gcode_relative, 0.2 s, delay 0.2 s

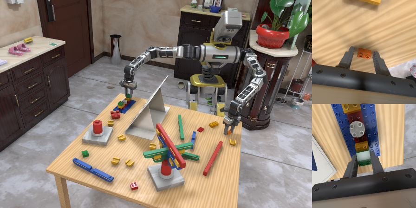R 158 -662 60, 0 0 -100, -42 -91 0, 31. L 521 21 16, 0 0 -100, -47 88 0, 48. Base. Camera 1804 -601 1011, -85 8 -52, 5 100 7

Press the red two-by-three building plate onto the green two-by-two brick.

T1 G91 G1 X0.0 Y-0.1 Z1.2 A0.0 B0.0 C0.0 S47.8
T2 G91 G1 X-0.1 Y0.0 Z1.0 A0.0 B0.0 C0.0 S20.9
